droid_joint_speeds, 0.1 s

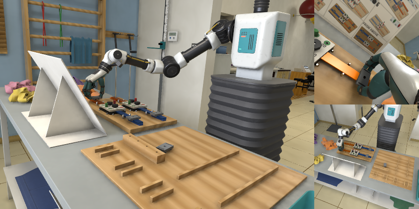R joints 41 32 62 38 -68 -18, 600 -488 55, 1 1 -100, 100 5 1, 45, tips 16 15 125, 23 76 126, 6 75 125, -10 43 56, -22 42 51. Torso joints 332. Base. Camera 1083 586 315, -62 -75 -24, -78 63 7

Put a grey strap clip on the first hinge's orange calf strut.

[-0.01, -0.02, -0.05, -0.01, 0.05, -0.03, 0.68, 0.000, 0.000, 0.000, 0.000, 0.000, 0.000, 0.000, 0.000, 0.000, 0.000, 0.000, 0.000, 0.000, 0.000, 0.000, 0.000, 0.000, 0.000, 0.00]
